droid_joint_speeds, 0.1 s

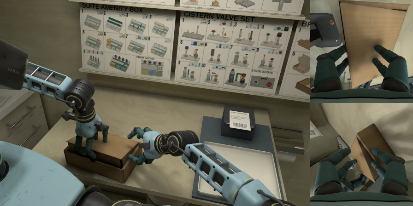R joints 71 67 -81 123 -81 34 2, 462 -79 96, 31 76 -57, -60 -31 -73, 46, tips 19 -31 131, 19 31 131, -19 33 131, -19 -31 131. L joints 116 27 -111 114 -80 72 81, 417 52 91, 14 -1 -99, 99 -3 14, 56, tips 19 37 131, 19 -35 131, -19 -35 132, -19 36 131. Torso joints 657. Base. Camera -126 -350 690, 79 28 -55, 35 -94 2

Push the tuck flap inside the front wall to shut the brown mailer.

[-0.02, 0.23, 0.12, 0.03, 0.35, 0.11, -0.33, 0.58, 0.000, 0.000, 0.000, 0.000, 0.000, 0.000, 0.000, 0.000, 0.000, 0.000, 0.000, 0.000, 0.00, 0.01, 0.00, 0.01, 0.00, 0.00, 0.00, 0.63, 0.000, -0.038, -0.010, 0.000, 0.059, -0.016, 0.000, 0.058, -0.016, 0.000, -0.058, -0.009, 0.001, 0.000, 0.000, 0.00]
